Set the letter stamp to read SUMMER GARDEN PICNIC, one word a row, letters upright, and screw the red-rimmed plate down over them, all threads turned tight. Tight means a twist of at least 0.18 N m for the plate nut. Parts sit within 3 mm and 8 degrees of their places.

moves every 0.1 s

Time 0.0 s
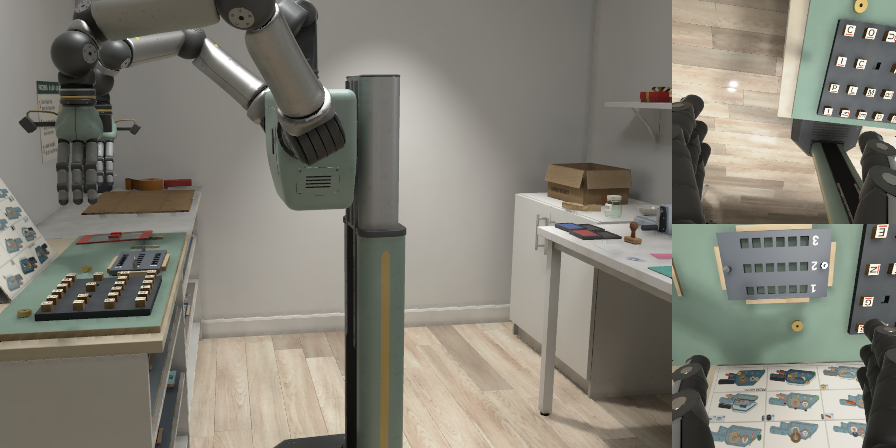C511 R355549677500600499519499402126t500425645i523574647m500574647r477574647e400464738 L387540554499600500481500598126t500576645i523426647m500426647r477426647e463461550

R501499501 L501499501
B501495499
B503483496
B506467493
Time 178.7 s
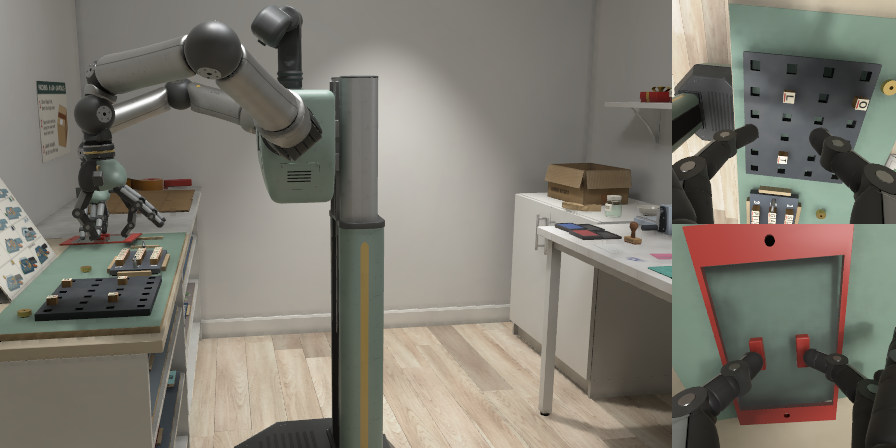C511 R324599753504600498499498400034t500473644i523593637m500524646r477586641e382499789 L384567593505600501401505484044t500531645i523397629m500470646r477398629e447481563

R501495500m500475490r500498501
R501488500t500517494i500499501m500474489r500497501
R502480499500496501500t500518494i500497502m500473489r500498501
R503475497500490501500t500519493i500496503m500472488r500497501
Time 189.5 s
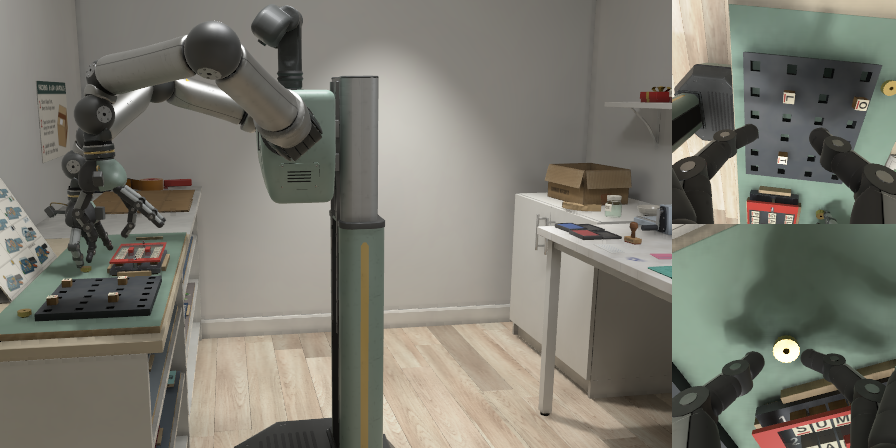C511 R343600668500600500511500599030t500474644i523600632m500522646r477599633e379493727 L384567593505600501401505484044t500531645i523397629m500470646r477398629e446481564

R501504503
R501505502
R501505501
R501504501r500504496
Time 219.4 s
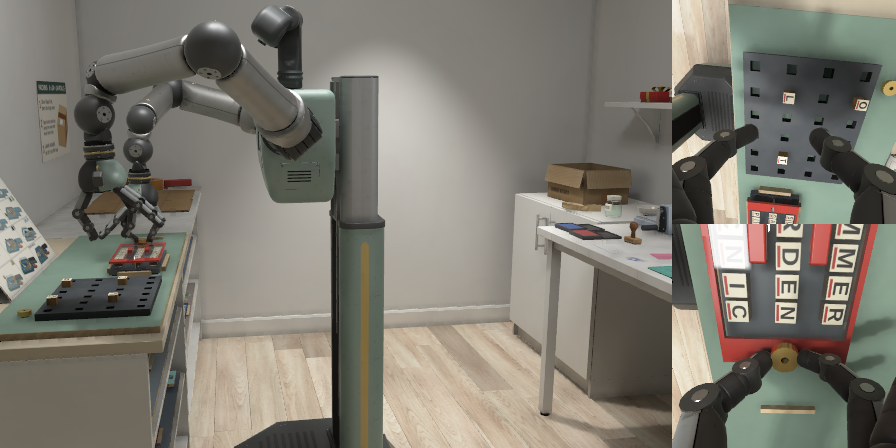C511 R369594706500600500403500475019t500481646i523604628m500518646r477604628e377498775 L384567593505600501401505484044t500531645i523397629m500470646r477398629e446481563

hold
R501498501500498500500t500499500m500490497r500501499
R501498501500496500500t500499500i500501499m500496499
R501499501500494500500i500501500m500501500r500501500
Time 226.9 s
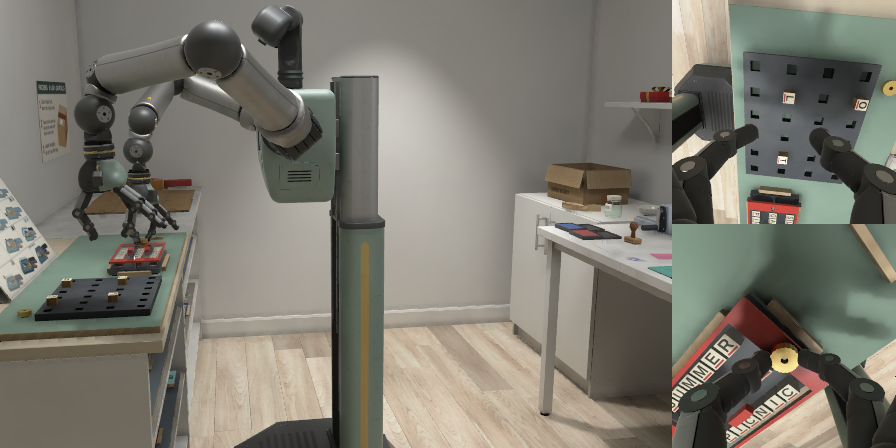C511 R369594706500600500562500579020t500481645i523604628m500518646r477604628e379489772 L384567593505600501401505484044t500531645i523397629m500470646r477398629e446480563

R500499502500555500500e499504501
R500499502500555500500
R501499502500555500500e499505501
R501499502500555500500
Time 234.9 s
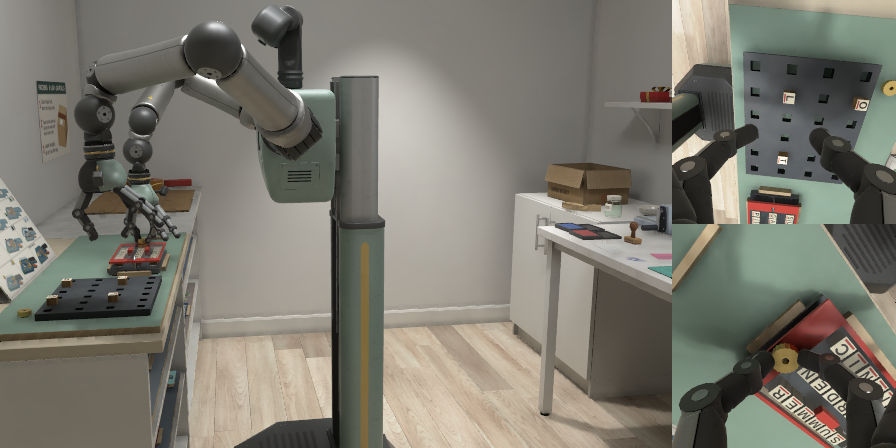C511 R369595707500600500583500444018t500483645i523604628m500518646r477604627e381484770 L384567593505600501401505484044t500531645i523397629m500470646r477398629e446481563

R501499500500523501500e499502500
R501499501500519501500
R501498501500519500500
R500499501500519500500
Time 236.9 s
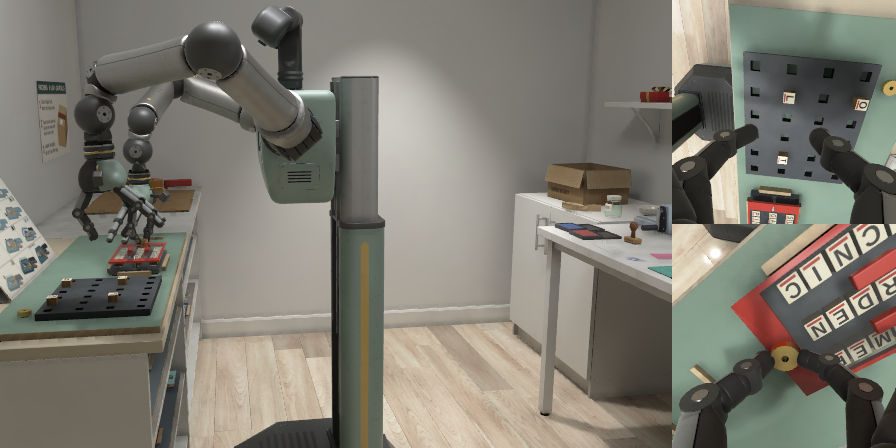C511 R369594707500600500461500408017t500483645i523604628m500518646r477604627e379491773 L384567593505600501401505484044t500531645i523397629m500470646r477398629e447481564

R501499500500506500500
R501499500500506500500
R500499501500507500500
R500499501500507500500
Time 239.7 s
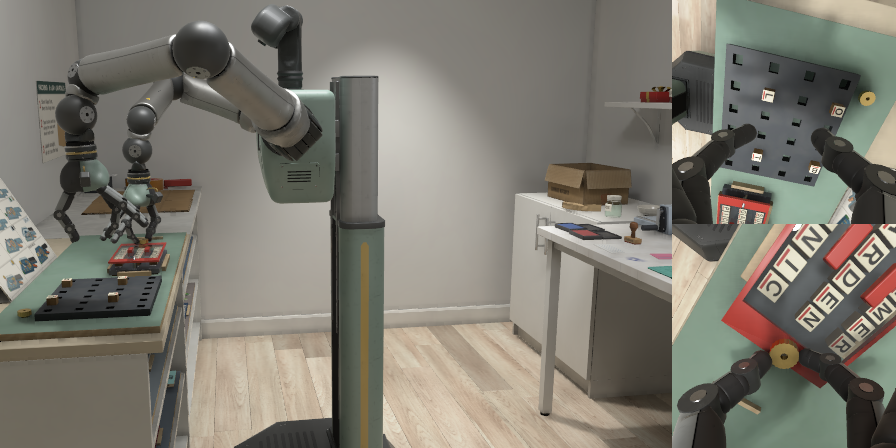C511 R369594707501600500438500421022t500480645i523604628m500520647r477604627e378492774 L374567590504600501406504467047t500533645i523397629m500468646r477398629e441480566

R502497500t500500499m500500499 L478499494500481501500
R501491500t500497499m500503499 L478499494500481501500
R501483501t500491500m500507499r500499501 L478499494499481501500
R500475506t500488500m500511500 L478499495499481501500
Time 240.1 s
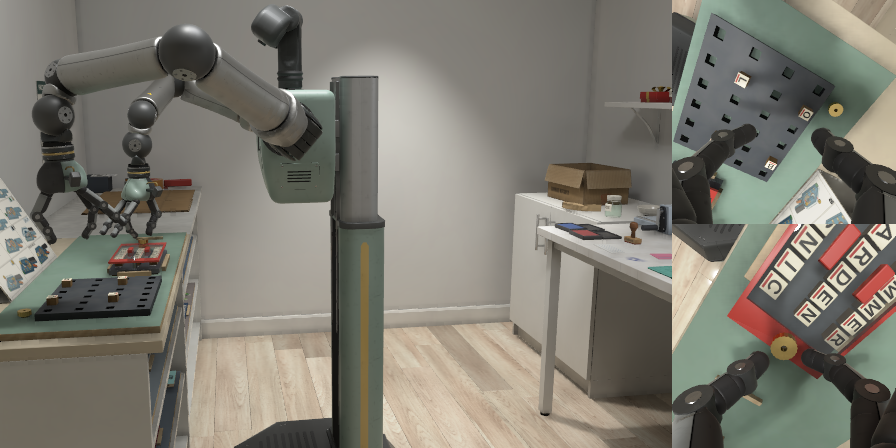C511 R369589707501600500438500421030t500476645i523604628m500524646r477604628e379490774 L364567587503600502419504442047t500533645i523397629m500468646r477398629e434481570

R498470514t500488500i500499501m500510500e511482514 L478499495499481501500e482500512
R495470527t500492500m500506500r500499501e516483524 L477498495499481501500
R493474538e521483531 L478499495499481501500
R491480545e524484534 L478500495499481501500
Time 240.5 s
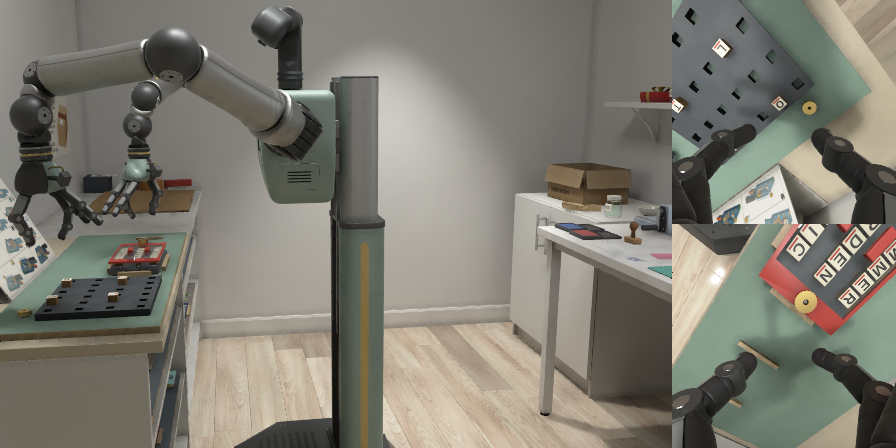C511 R366577719500600499438500422047t500467645i523603629m500532646r477603629e387483785 L354568584502600502439503421047t500533645i523397629m500468646r477398629e426482575

R490484548e523490535 L478501495499481501500
R490488549e521499534 L479504495499481501500
R490489549e520504532 L480508495499481501500
R490490549e520506530 L484513495499482501500
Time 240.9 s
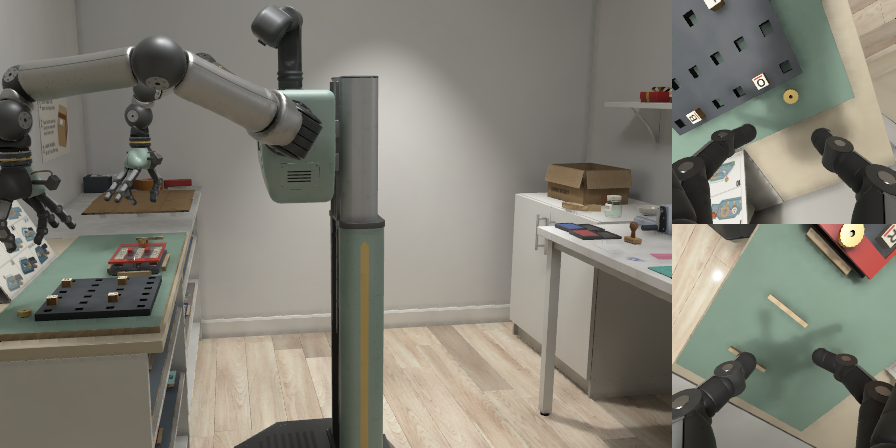C511 R361572741500600499438500421048t500467645i523603629m500532646r477603629e397481801 L344570582501600502464502407047t500533645i523397629m500468646r477398629e418485580

R490490549e520505527 L489518497499482501500
R491490547e518505522 L495521498499481501500
R491490544e517504518 L499523499499481501500
R492491540e515498511 L501523500499481501500
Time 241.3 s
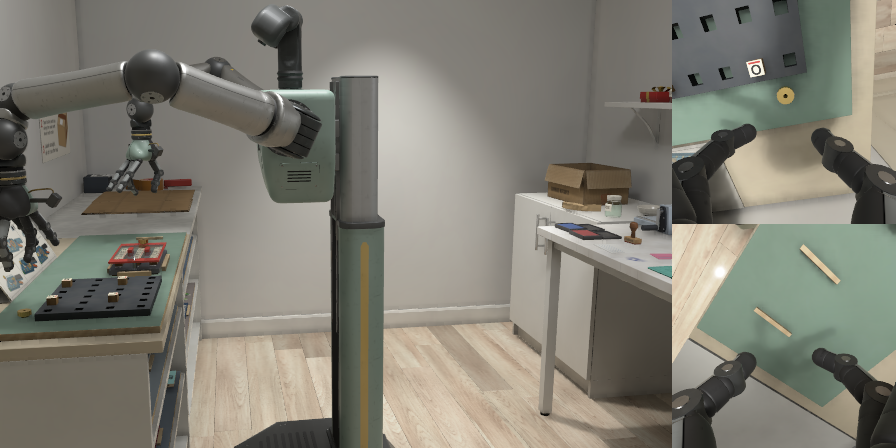C511 R357568761500600499438499421048t500467645i523603629m500532646r477603629e407483812 L342580581500600501492501400047t500533645i523397629m500468646r477398629e415491580

R493492535e513496508 L502524500499481500500
R495493529501500500500e508498505 L501523500500482500500
R496495525 L501525500500482500500
R497496519 L501524501500486501500
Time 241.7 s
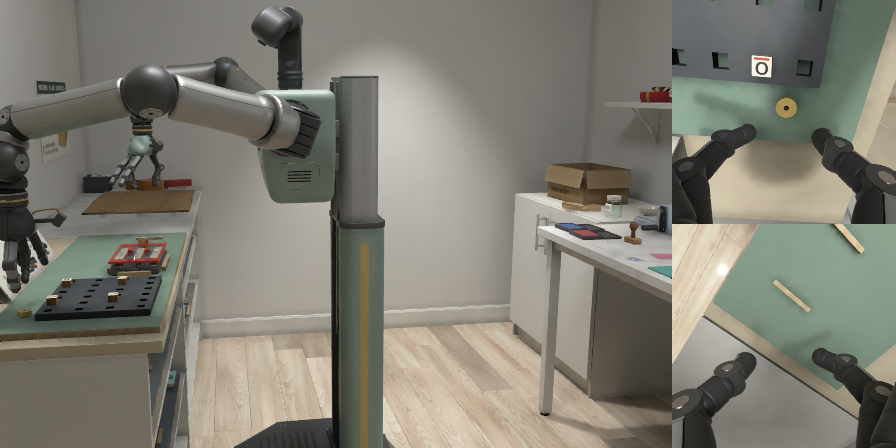C511 R354566773500600499438500422048t500467645i523603629m500532646r477603629e412483817 L342591581500600500519500402047t500533645i523397629m500468646r477398629e413498579

R498496513 L502523500499491501500
R500497507 L502519500
L501515500500499500500
L501508500
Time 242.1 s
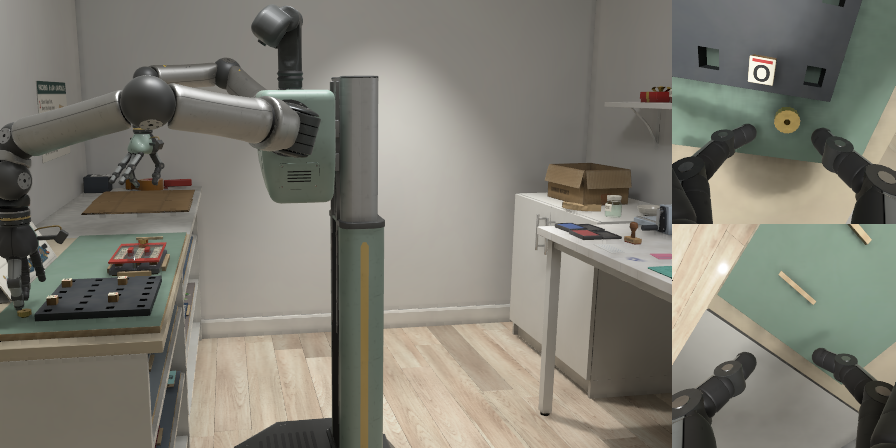C511 R354565776500600499438500422048t500467645i523603629m500532646r477603629e414484818 L342599581500600500525500403047t500533645i523397629m500468646r477398629e413503578

hold
hold
hold
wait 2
R501500499
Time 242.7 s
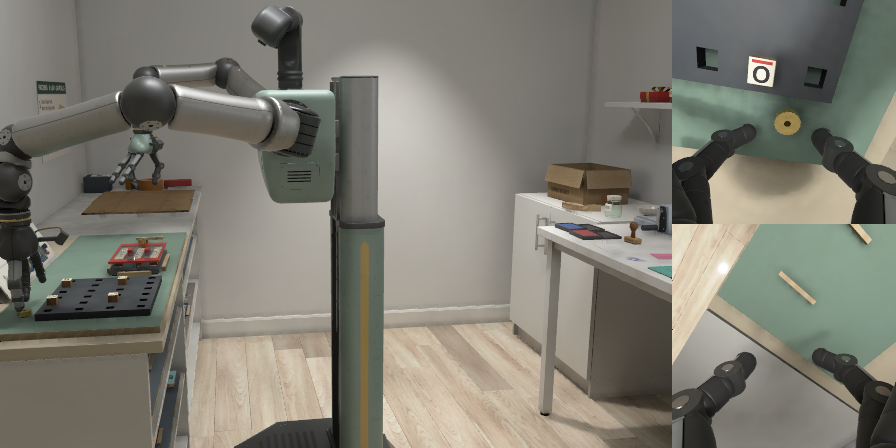C511 R354565776500600500438500422048t500467645i523603629m500532646r477603629e413484818 L342599581500600500525500403047t500533645i523397629m500468646r477398629e413504578

hold
R501499499
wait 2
Lt500498500m500501500
L502501499t500495500m500505500
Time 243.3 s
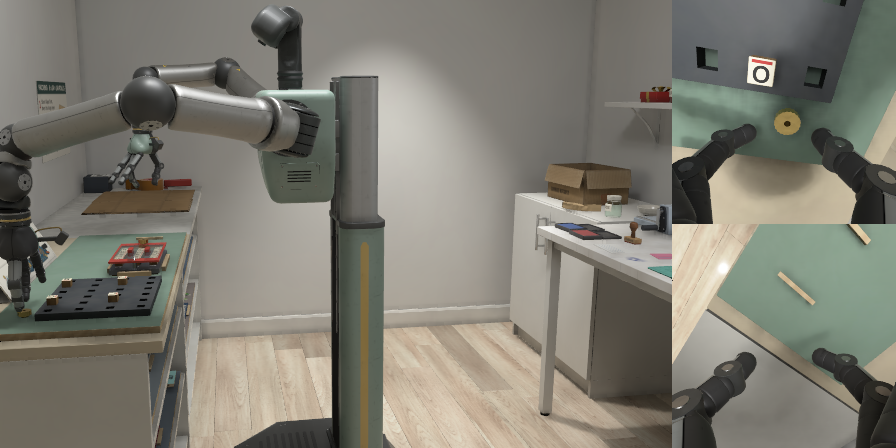C511 R354565775500600500438500422048t500467645i523603629m500532646r477603629e413484817 L342599581500600500525500403047t500533645i523397629m500468646r477398629e413504578

L503503498
L504504498t500496500
L503505499t500496499i500501501m500506499r500501501
L501505500t500499500m500501500r500499500
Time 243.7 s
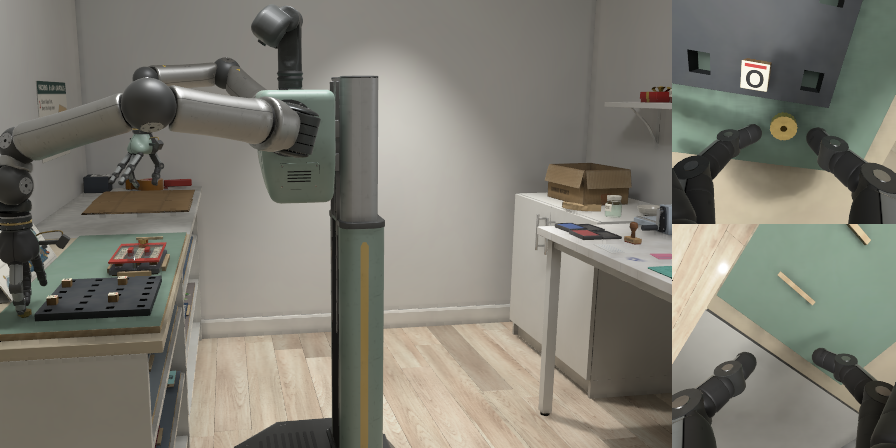C511 R354565775500600500438500422048t500467645i523603629m500532646r477603629e413484817 L343601581500600500525500403037t500528645i523397629m500474646r477398629e413505577

L501505500t500496499m500505499r500501501
L501504501t500500501m500499501r500499500
L501504501
L501503500i500499499
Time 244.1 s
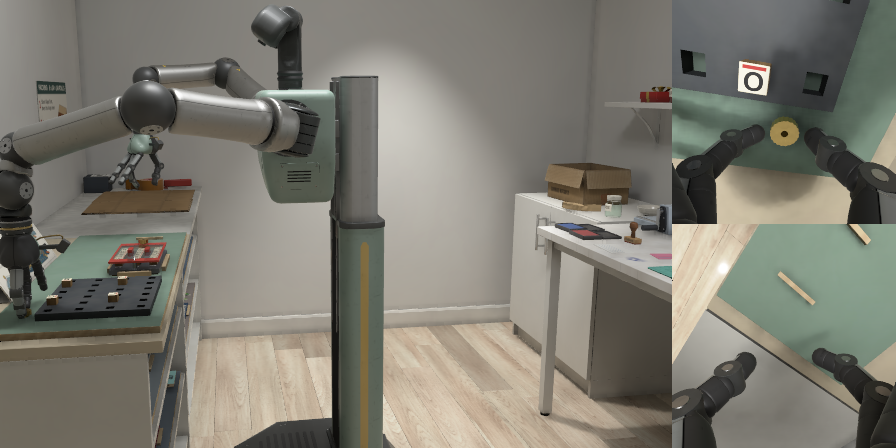C511 R354565775500600500438500422048t500467645i523603629m500532646r477603629e413484817 L343603581500600500525500403035t500527645i523398630m500475646r477397629e413506577

L501503500
L501502500
hold
Lm500499500
hold
Lt500498499m500499500
Lt500495499m500504500
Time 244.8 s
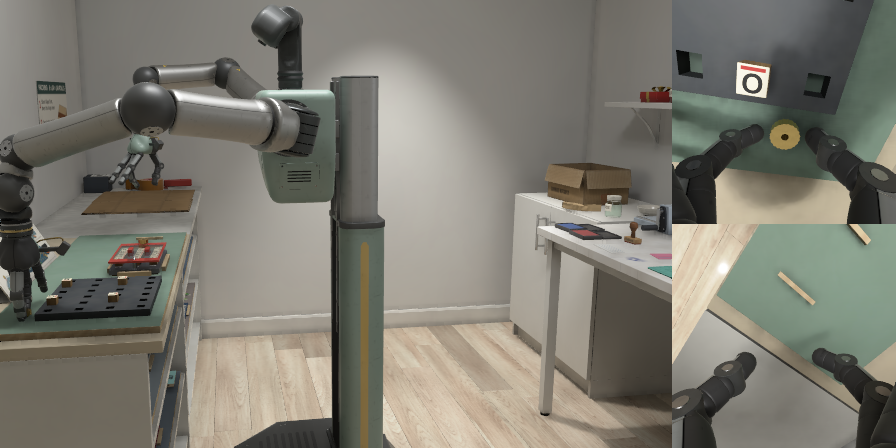C511 R354565775500600500438500422048t500467645i523603629m500532646r477603629e413484817 L343604581500600500525500403035t500528645i523397629m500475646r477399630e413507577

Lt500494499m500505500
Lt500495500
Lt500496500m500505500
Lt500496500m500505500
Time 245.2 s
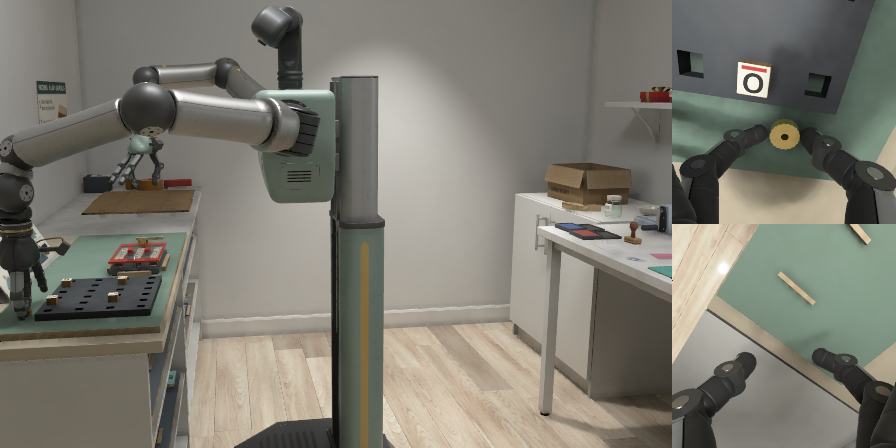C511 R354565775500600500438500422048t500467645i523603629m500532646r477603629e413484817 L343604581500600500525500403026t500522645i523397629m500478647r477399630e412507577

Lt500495500m500505500
Lm500505500
Lt500498499i500501501m500505498r500499499
Lt500493497i500505504m500514495r500501501
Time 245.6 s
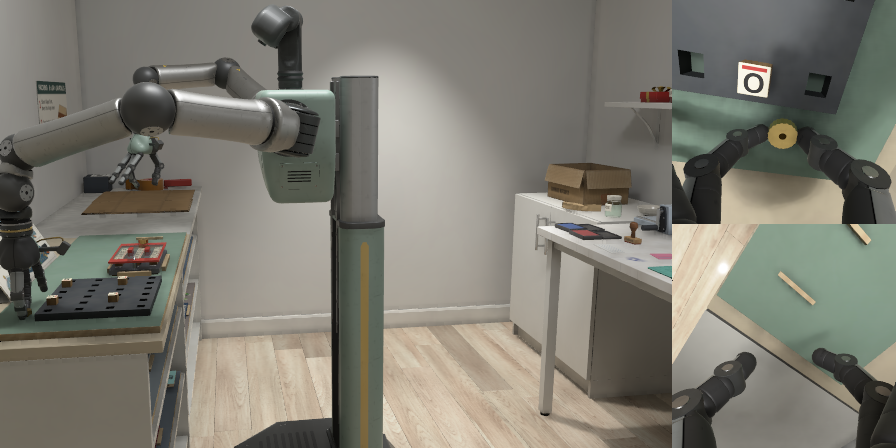C511 R354565775500600500438500422048t500467645i523603629m500532646r477603629e413484817 L343604581500600500525500403022t500520645i523397629m500480647r477399630e413507577

Lt500488495i500506505m500521491r500504504
L501495499t500486495i500506505m500522491r500507506
L501487500t500486495i500506505r500508506
L501475501500499500500i500506505
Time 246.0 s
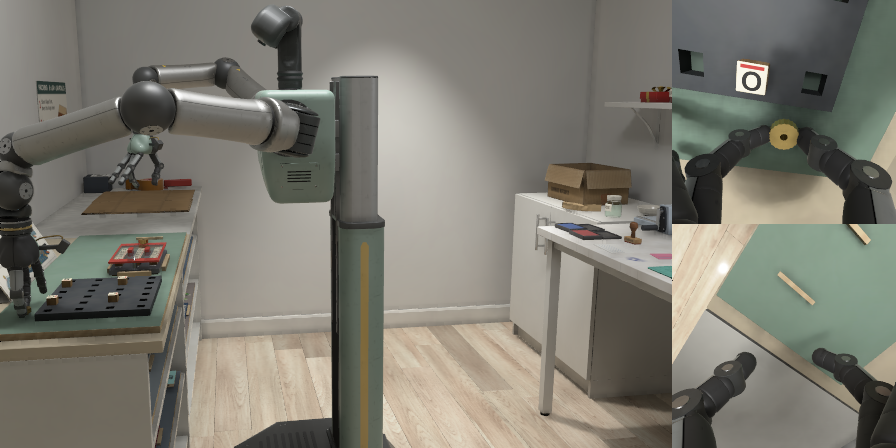C511 R354565775500600500438500422048t500467645i523603629m500532646r477603629e413484817 L342602581500600500525500403019t500519644i523404634m500483646r477405636e413505577

L502465502500498500500i500507505r500506504
L507464513500493500500i500507504r500507504e505480501
L513471530500487500500i500507504r500507504e507482499
L518481542500483500500i500507504r500506504e506484500
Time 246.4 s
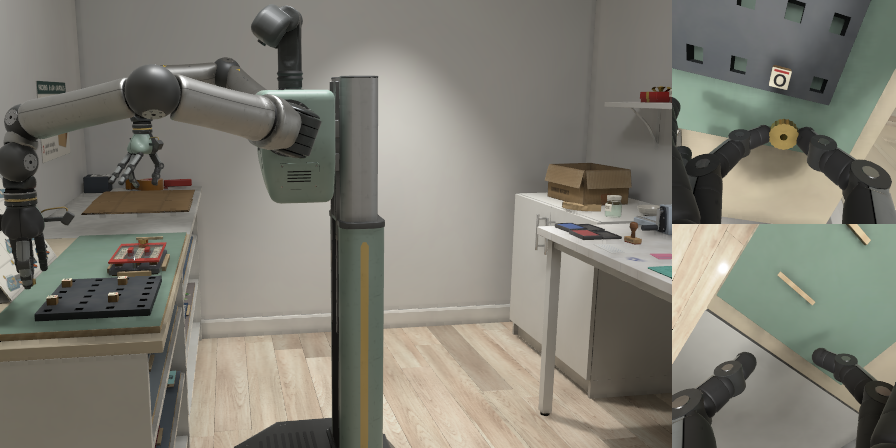C511 R354565775500600500438500422048t500467645i523603629m500532646r477603629e413484817 L345588587500600500535500406019t500519644i523412640m500482646r477413641e416498576

L520492548500481500500i500507504r500506503e503490501
L522498551500481500500i500507504e499492504
L522500551500481500500e496492507
L522500551500481500500i500503501r500503501e493496509
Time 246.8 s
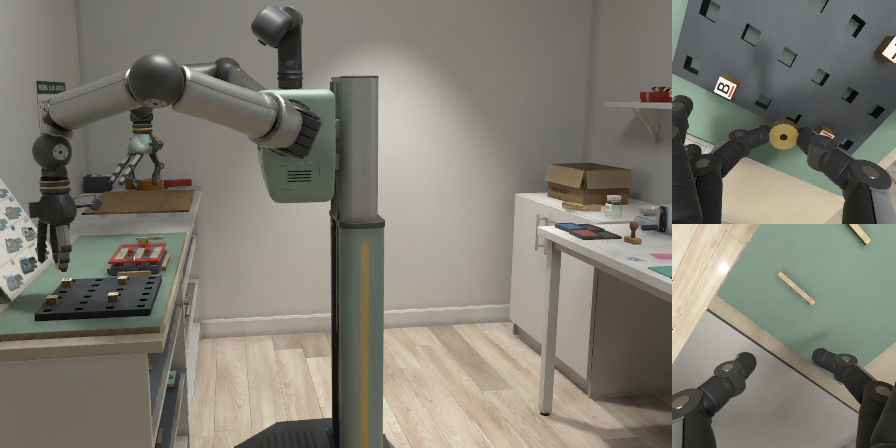C511 R354565775500600500438500422048t500467645i523603629m500532646r477603629e413484817 L354587609500600499560500420019t500519644i523419644m500482646r477419644e417493577

L521500550501482500500e491499510
L521500550501482500500i500502500r500503501e489493515
L521499550500481500500e487492518
L521499549500481500500e485497520
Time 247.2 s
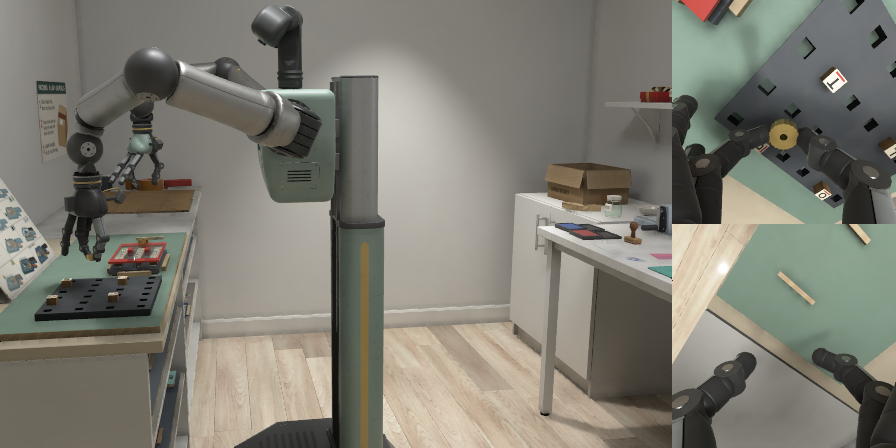C511 R354565775500600500438500422048t500467645i523603629m500532646r477603629e413483817 L363587631500600499579500439019t500519644i523422645m500482646r477422645e413490583

L521500550501482500500e484502520
L519500546501483500500e484501521
L517500540500485500500e486494524
L515500535500487500500e489490524
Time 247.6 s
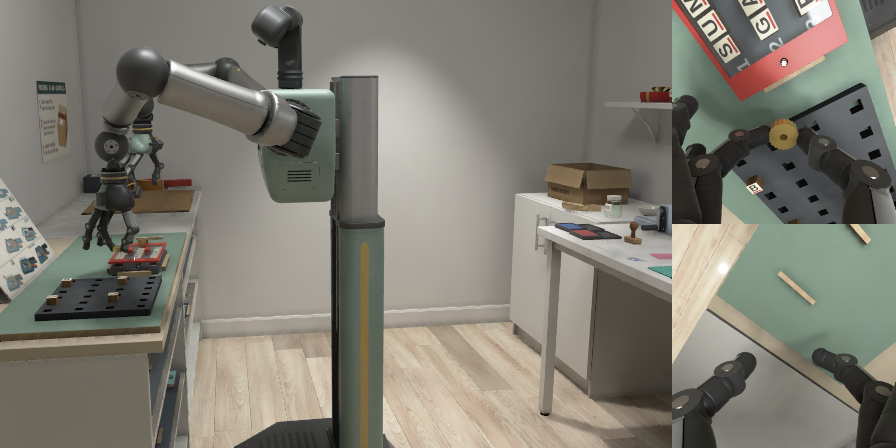C511 R354565775500600500438500422048t500467645i523603629m500532646r477603629e413484817 L371587651500600500592500460019t500519644i523422645m500482646r477422645e407489592

L513499528500489500500
L510499522501491500500
L508500516501493500500
L505499510501487500500
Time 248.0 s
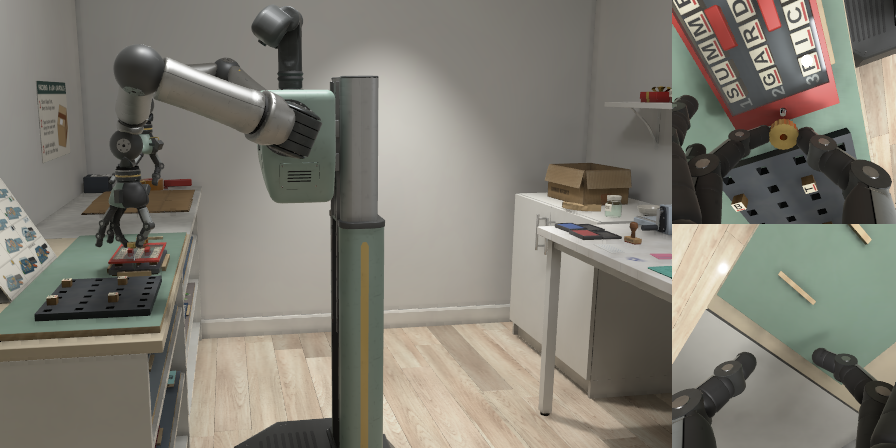C511 R354565776500600500438500422048t500467645i523603629m500532646r477603629e413484817 L375587661500600500596500473019t500519644i523422645m500482646r477422645e404488599

L503499504500476501500
L501499500500477501500
L501499498500489500500
hold
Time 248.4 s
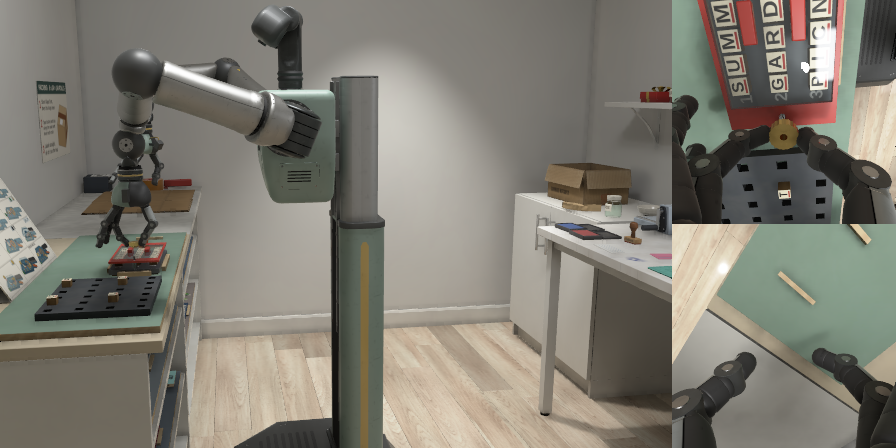C511 R354565775500600500438500422048t500467645i523603629m500532646r477603629e413484817 L376587662500600500600500500019t500519644i523422645m500482646r477422645e403490599

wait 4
L501500499
hold
hold
L501499499i500498500r500498499
Li500491495r500491495
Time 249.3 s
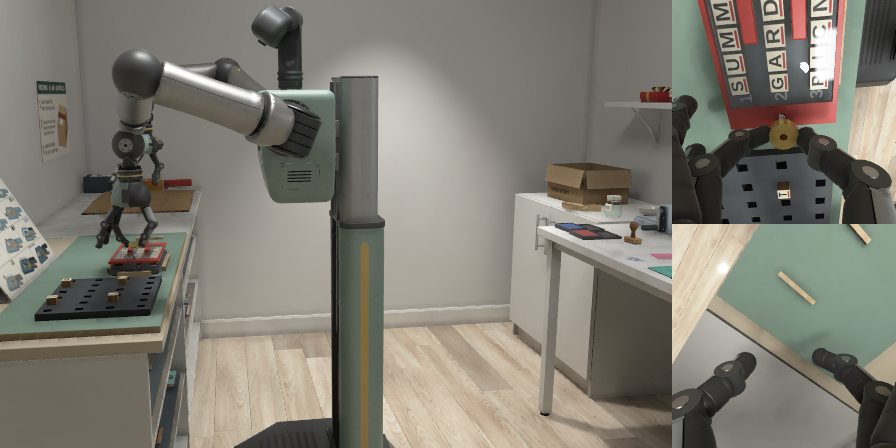C511 R354565776500600500438500422048t500467645i523603629m500532646r477603629e413484817 L376587662500600500600500500019t500519644i523421644m500482646r477422645e403490599

Li500491495
Li500491495r500491495
Li500491495r500491495
Li500491495r500491495
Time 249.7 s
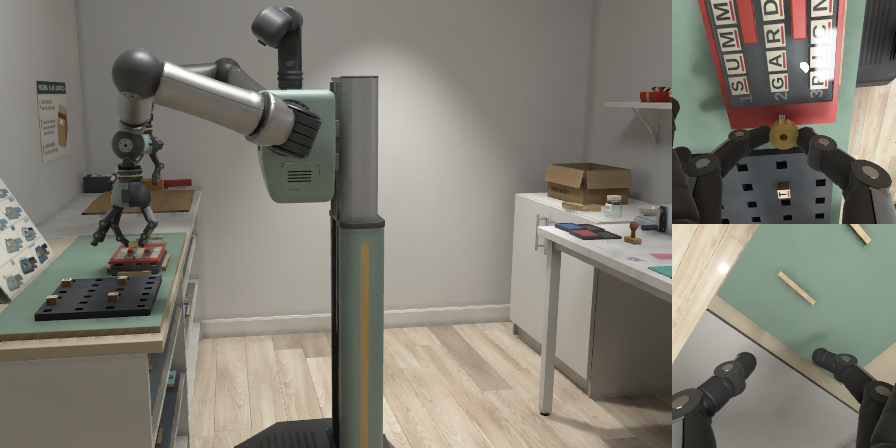C511 R354565776500600500438500422048t500467645i523603629m500532646r477603629e413484817 L376587662500600500600500500019t500519644i523410638m500482646r477410638e403490599

Li500492494r500492494
Li500492494r500492494
Li500492494r500492494
hold
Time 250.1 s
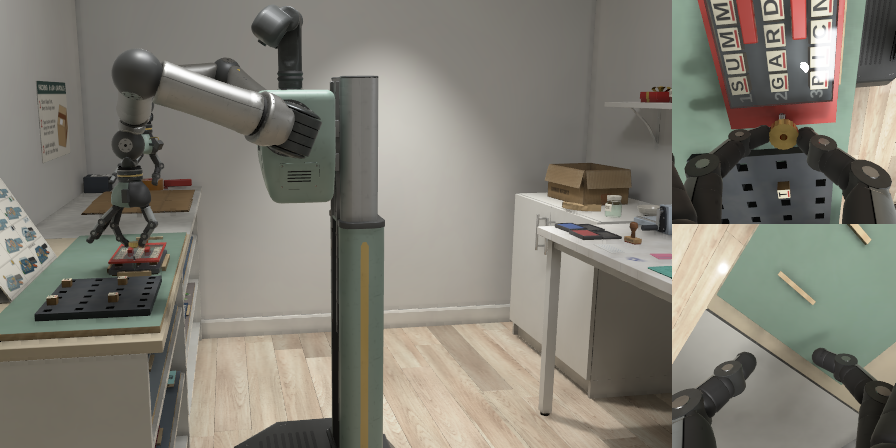C511 R354565776500600500438500422048t500467645i523603629m500532646r477603629e413484817 L376587662500600500600500500019t500519644i523399631m500482646r477400631e403490599

hold
L501500499
L501502498
L500504498
L500505498
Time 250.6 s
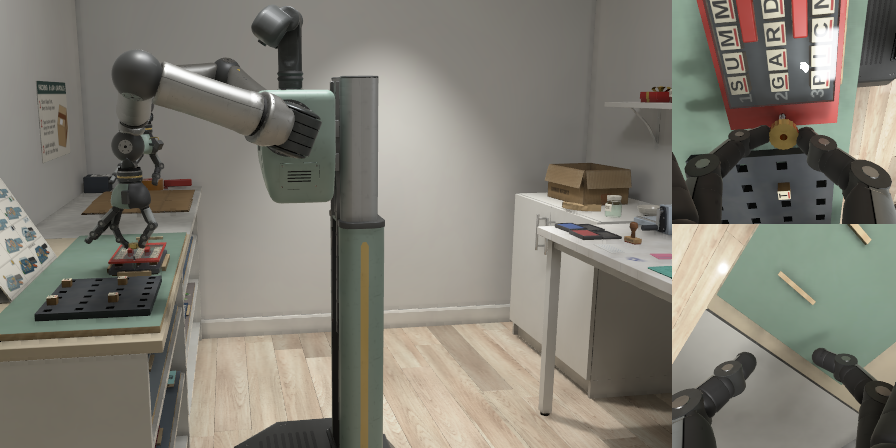C511 R354565776500600500438500422048t500467645i523603629m500532646r477603629e413484817 L375588662500600500600500500019t500519644i523398630m500482646r477398630e403491599

L501505499
L501505499
L501505499
L501505499
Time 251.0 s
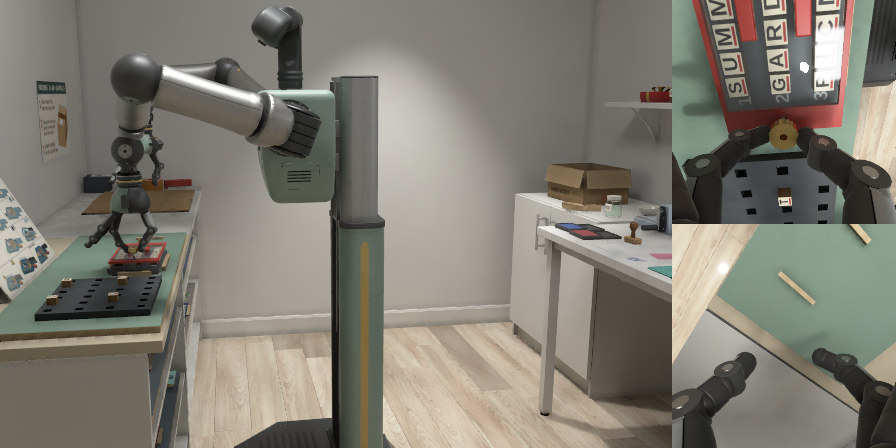C511 R354565776500600500438500422048t500467645i523603629m500532646r477603629e413484817 L375591662500600500600500500019t500519644i523398630m500482646r477398630e402492599

L501504499
L501503500
L501503500
L502503499
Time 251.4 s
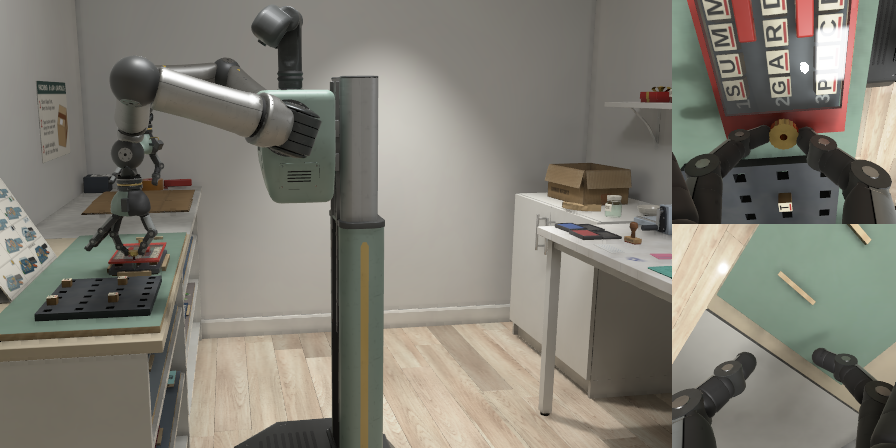C511 R354565776500600500438500422048t500467645i523603629m500532646r477603629e413484817 L375593662500600500600500500019t500519644i523398630m500482646r477398630e401494599

L502502499
L501502499
L501503499
L501502499
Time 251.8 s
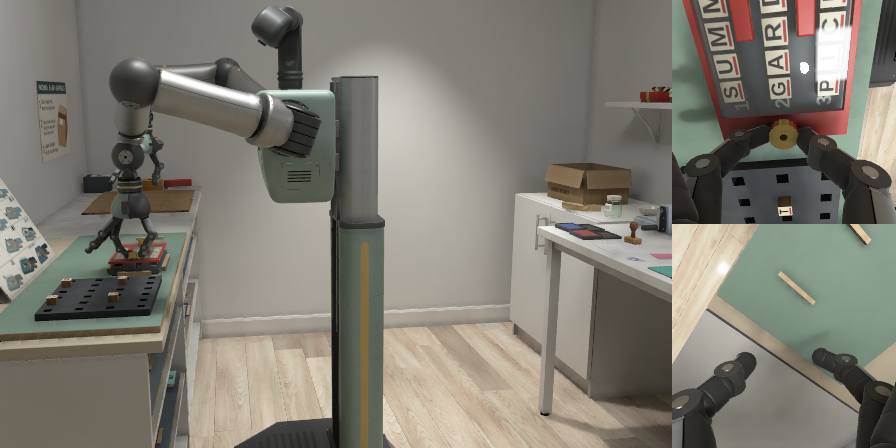C511 R354565776500600500438500422048t500467645i523603629m500532646r477603629e413484817 L375594662500600500600500500019t500519644i523398630m500482646r477398630e401495599

L501499499
hold
hold
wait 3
L501500499500522500500
